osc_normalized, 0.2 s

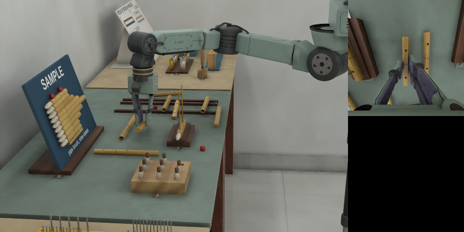R 802 114 866, 2 1 -100, 99 -10 2, 15. Base. Camera 452 1819 1460, 14 -94 -32, -99 -14 -2

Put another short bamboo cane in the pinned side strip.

[-0.070, 0.159, 0.219, 0.068, -0.183, -0.143, 0.99, 0.000, 0.000, 0.000]
